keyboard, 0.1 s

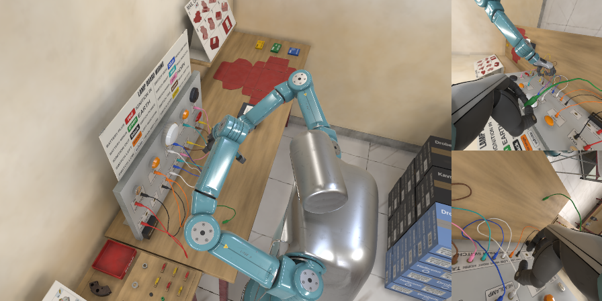R -81 1105 899, -90 38 22, 9 65 -76, 13, tips 17 27 106, 17 67 108, 6 43 74. L -65 828 705, -65 76 0, -28 -24 -93, 0, tips 18 -35 106, 19 -56 106, 7 -45 63. Base. Camera 1329, 0 77 64, 100 0 0

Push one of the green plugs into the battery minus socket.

R> a1 s14 L> a7 f19 s14 i1 q5 l5
